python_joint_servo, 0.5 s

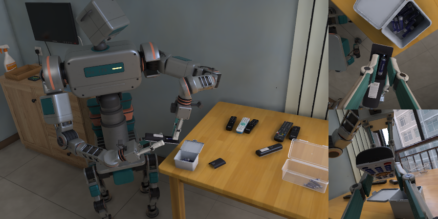R joints 29 0 -43 77 -59 46 62, 534 197 136, 18 92 35, 98 -16 -8, 44. L joints 79 48 -60 97 -130 127 84, 555 271 162, -12 -25 -96, 98 -16 -8, 20. Torso joints 224. Camera 1722 -11 923, -87 18 -46, 24 97 -8
right.servo_j([0.501, -0.008, -0.754, 1.340, -1.031, 0.809, 1.079])
right.gripper.move(0.044)
left.servo_j([1.384, 0.833, -1.055, 1.689, -2.272, 2.213, 1.474])
left.gripper.move(0.020)
torso.move(0.224)

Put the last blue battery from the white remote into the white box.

right.servo_j([0.501, -0.009, -0.753, 1.339, -1.031, 0.810, 1.078])
right.gripper.move(0.034)
left.servo_j([1.360, 0.829, -1.053, 1.693, -2.272, 2.193, 1.486])
